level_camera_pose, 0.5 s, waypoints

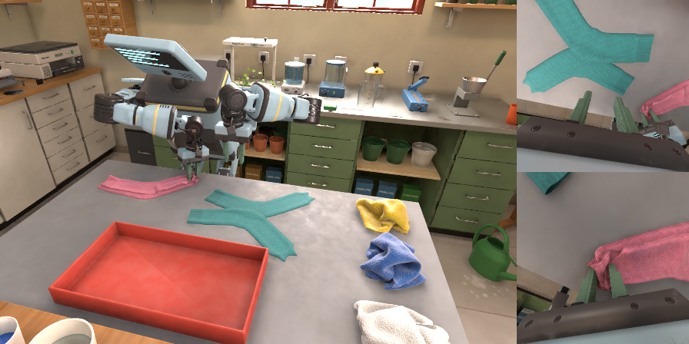R -250 661 1093, -10 99 -8, -81 -12 -57, 22. L -70 497 941, 1 100 0, -98 1 22, 41. Base. Camera 1476, 1 50 86, 100 -2 0
R438665523490599492419488443022 L482624485501600500402501522041 B500500500

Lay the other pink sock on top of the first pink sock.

R437666523490599493419488443011
